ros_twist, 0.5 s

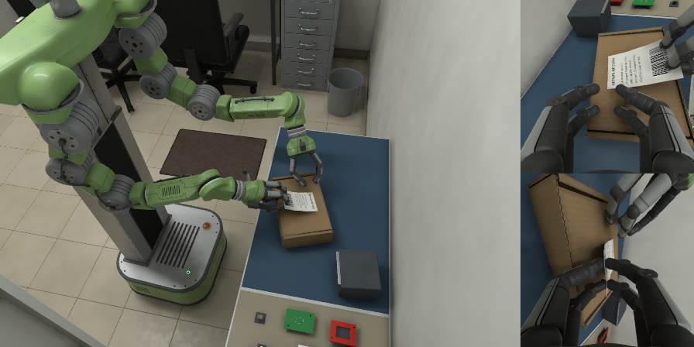R 583 -59 106, 79 34 -50, 47 18 86, 0, tips 18 -9 145, 18 4 144, -18 5 145, -18 -7 145. L 645 42 93, 39 -59 -71, -90 -40 -17, 22, tips 18 19 147, 18 -19 147, -18 -19 147, -18 18 146. Base. Camera 724 -715 1091, -19 59 -79, 97 26 -5

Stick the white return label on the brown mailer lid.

right_twist: {linear: {x: 0.030, y: 0.008, z: 0.073}, angular: {x: 0.05, y: 0.02, z: -0.07}}
right_gripper: {position: 0.000}
right_thumb: {thumb_x: 0.000, thumb_y: 0.000, thumb_z: 0.000}
right_index: {index_x: 0.000, index_y: 0.002, index_z: 0.002}
right_middle: {middle_x: 0.000, middle_y: -0.002, middle_z: -0.002}
right_ring: {ring_x: 0.000, ring_y: 0.000, ring_z: 0.000}
left_twist: {linear: {x: 0.000, y: 0.000, z: 0.000}, angular: {x: 0.00, y: 0.00, z: 0.00}}
left_gripper: {position: 0.022}
left_thumb: {thumb_x: 0.000, thumb_y: 0.000, thumb_z: 0.000}
left_index: {index_x: 0.000, index_y: 0.000, index_z: 0.000}
left_middle: {middle_x: 0.000, middle_y: 0.000, middle_z: 0.000}
left_ring: {ring_x: 0.000, ring_y: 0.002, ring_z: 0.002}
cmd_vel: {linear: {x: 0.000, y: 0.000}, angular: {z: 0.000}}
